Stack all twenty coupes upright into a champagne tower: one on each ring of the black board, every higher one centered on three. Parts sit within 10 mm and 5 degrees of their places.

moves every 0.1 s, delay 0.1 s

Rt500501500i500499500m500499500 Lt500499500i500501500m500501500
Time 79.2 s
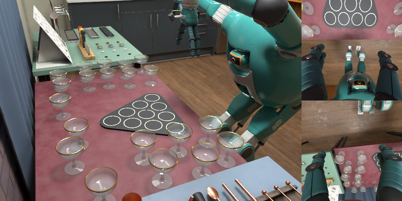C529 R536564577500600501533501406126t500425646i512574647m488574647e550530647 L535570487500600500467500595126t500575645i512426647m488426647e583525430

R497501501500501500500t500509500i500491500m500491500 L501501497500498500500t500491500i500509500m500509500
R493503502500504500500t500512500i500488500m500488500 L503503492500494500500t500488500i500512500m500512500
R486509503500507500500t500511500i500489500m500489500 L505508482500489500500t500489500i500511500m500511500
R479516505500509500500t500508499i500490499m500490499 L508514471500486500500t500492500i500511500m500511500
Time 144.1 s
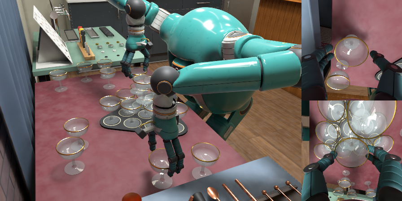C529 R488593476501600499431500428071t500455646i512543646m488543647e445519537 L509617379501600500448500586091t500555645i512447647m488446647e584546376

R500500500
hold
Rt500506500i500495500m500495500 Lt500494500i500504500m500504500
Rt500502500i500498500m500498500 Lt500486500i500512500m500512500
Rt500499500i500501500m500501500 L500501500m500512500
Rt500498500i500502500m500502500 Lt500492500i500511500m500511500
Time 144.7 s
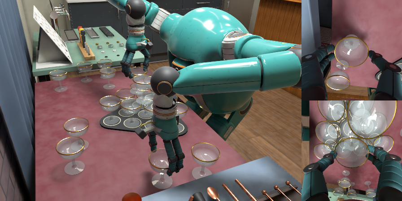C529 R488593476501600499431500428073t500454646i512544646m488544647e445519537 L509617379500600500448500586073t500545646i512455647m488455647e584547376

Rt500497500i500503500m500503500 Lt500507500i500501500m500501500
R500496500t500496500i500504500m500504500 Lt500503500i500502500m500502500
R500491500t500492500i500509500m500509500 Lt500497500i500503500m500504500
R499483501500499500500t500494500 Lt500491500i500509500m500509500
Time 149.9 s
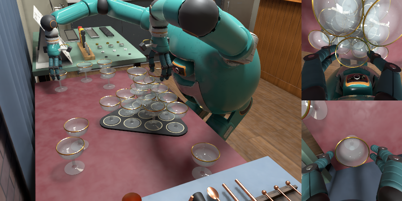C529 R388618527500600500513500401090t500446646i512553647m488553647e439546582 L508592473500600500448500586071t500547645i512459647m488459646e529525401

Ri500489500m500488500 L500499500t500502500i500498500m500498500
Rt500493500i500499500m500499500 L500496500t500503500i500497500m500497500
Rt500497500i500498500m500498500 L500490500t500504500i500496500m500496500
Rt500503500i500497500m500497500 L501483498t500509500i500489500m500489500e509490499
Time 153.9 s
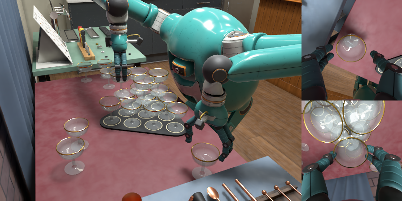C529 R474589459500600500518500402071t500453645i512541646m488541646e445524529 L540612386500600500421500561092t500556645i512446647m488446647e615541387

R502511500 L500510500
R501506500 L500506501
R500503500
hold
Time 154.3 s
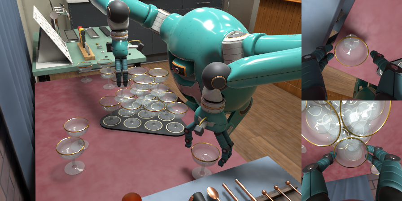C529 R475593459500600500518500402071t500453645i512541646m488541646e444527528 L540616386500600500421500562092t500556645i512446647m488446647e614542387

hold
Rt500505500i500496500m500496500 Lt500487500i500508500m500508500
Rt500501500i500500501m500500501 L500501499t500484500i500512500m500512500
Rt500499500i500502500m500502500 Li500512500m500512500
Rt500497500i500503500m500503500 Lt500505500i500499500m500499500
R500497500t500496500i500504499m500504499 Lt500503500i500499500m500499500
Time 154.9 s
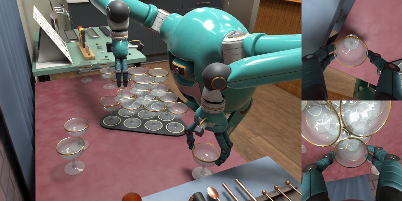C529 R475593459500600500518500402074t500452645i512543647m488543647e444527528 L540617386500600500421500562073t500544645i512455647m488455647e614542387

R500492501t500492500i500509500m500509500 Lt500497500i500502500m500502500
R500484502t500494500i500510500m500510500 Lt500491500i500508500m500508500
R499480504t500497500i500507500m500507500e503490507
R495484514e500490517 L500496500t500491499i500509499m500509499
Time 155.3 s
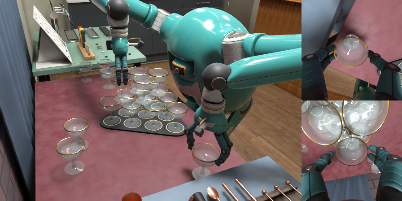C529 R475590459500600500518500402089t500445645i512551647m488551647e444526528 L540617386500600500421500562073t500545646i512455647m488455647e614542387

R491491525e495495527 L500490501
R490497533500499499500e492500533 L499481501500498500500
R489502536e492503537 L499474503500496500500m500507500
R488504536500499500500 L496468509500492500500
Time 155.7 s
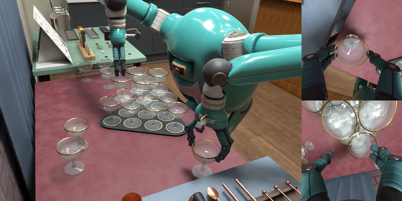C529 R471585469500600500518500402092t500445645i512553646m488554646e443523539 L540612386500600500420500561071t500545645i512457646m488457646e615541387

R488505536 L494467517500488500500
R488505536 L491470524500484500500
R488507536501499500500 L489475529500482499500
R488507536 L488479533500481499500
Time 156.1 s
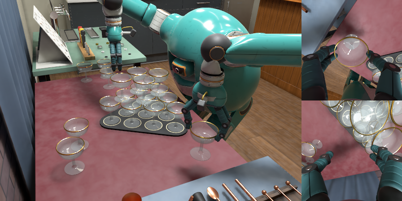C529 R466587484500600499519499402092t500445645i512554646m488554646e440526556 L538599393499600500411500546071t500545645i512457646m488457647e614541387

R488506536e504506540 L488483534500481500500
R488506536e507505541 L487486535500481500500
R488507536500499500500 L487488537500480500500
R488508536 L487489537501480500500e466492493
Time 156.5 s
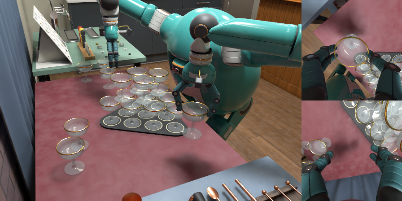C529 R460590500500600499520499402092t500445645i512554646m488554646e441529573 L532591408500600499402500520071t500545645i512457646m488457647e603539383

R488507536 L487490537501480499500e465489494
R488508536 L486490537500480500500e460487497
R488511535501499500500 L486491537500481500500
R489514534 L486490537501481500500
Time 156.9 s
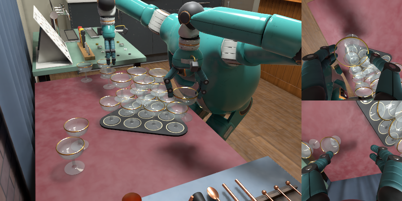C529 R455593515500600499521499402092t500445645i512554646m488554646e447534591 L527587424500600499400500490071t500545645i512457646m488457647e587535380

R489516533 L486491537501480500500
R490520530 L486492537500480500500
R491524526500499501500 L486494537500480500500e458482513
R493525518 L488497533500480500500e465483514
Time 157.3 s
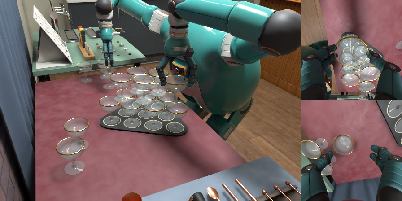C529 R450600529500600500522500402092t500445645i512554646m488554646e455539605 L521583440500600499407500463071t500545645i512457646m488457647e568529382

R496523511 L490500527501481500500e472486514
R498518505 L493503518501485500500
R499511502 L496505509500489500500
R500505501 L499504503
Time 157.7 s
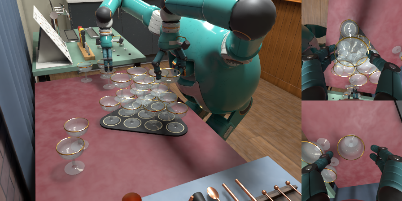C529 R448610535500600500523500403092t500445645i512554646m488554646e458541609 L516583452500600500421500439071t500545645i512457646m488457647e555523388

R500501500
hold
L500500500501500500500
hold
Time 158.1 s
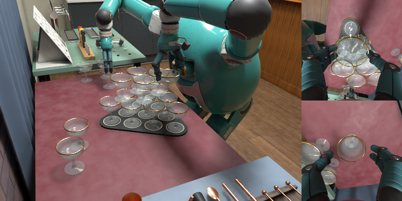C529 R448611535500600500523500403092t500445645i512554646m488554646e458542609 L516584453500600499423500436071t500545645i512457646m488457647e554523388

hold
hold
R500505500 L500506499501500501500
R499511501 L500513499
R499513501 L500516500501500501500
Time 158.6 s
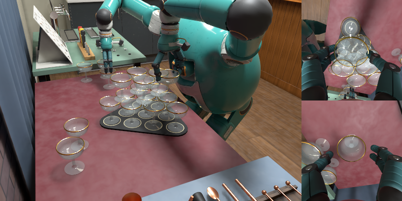C529 R448612535500600500523500403092t500445645i512554646m488554646e458542609 L516585453500600501424500436071t500545645i512457646m488457647e554524387

R499512500 L499514501
R500508500 L499510501
R500505500 L499506500
L500503500
